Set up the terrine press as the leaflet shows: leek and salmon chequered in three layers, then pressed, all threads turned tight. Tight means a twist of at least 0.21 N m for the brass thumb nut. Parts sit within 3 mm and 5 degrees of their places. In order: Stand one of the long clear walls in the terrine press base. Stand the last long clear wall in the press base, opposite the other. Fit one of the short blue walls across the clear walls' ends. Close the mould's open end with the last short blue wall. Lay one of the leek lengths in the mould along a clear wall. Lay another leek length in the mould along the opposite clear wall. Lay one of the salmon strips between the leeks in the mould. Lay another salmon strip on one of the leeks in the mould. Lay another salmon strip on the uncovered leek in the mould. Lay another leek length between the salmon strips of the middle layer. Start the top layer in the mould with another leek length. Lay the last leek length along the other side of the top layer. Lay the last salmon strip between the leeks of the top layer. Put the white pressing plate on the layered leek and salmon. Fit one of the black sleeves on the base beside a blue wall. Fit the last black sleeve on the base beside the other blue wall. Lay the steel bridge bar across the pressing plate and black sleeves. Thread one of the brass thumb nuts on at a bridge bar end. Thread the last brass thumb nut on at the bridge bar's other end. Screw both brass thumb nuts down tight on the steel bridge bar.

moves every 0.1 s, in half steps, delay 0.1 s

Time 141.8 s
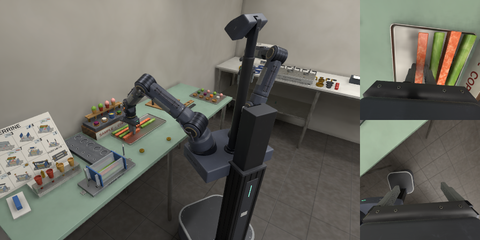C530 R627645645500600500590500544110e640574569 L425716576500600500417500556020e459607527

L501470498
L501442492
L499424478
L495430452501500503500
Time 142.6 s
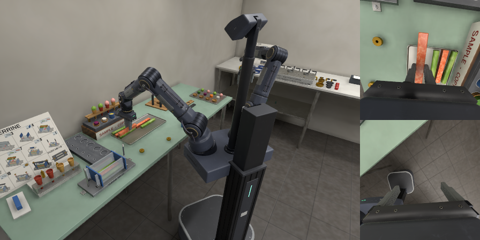C530 R627645645500600500590500544110e640574569 L422696558498600502417497556020e467593513

L486468403501502503500
L486468403501500504500
L487468401501500504500
L486468403503500503500
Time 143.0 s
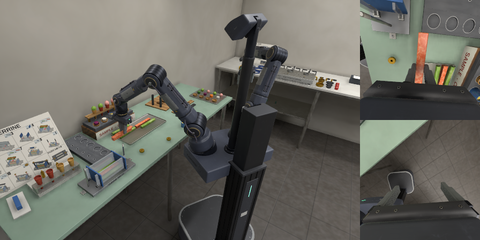C530 R627645645500600500590500544110e640574569 L418689534495600504418493557020e476585499

L486468403503500503500
L486468403
L487468401501502504500
L486468403
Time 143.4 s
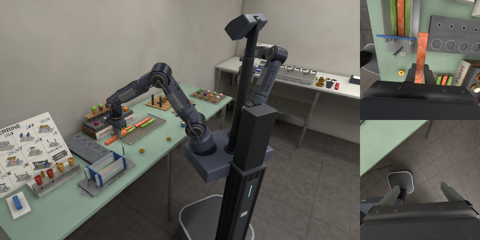C530 R627645645500600500590500544110e640574569 L415682513492600506418490557020e483581493

L487472401503500503500
L487484401503500503500
L486500403501500504500
L489532425
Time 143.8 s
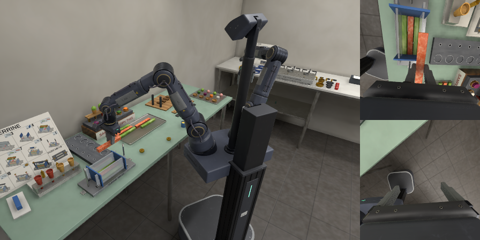C530 R627645645500600500590500544110e640574569 L411679492490599508419487557020e485581490

L495558452501500503500
L497556472e475522481
L501536485
L502514494
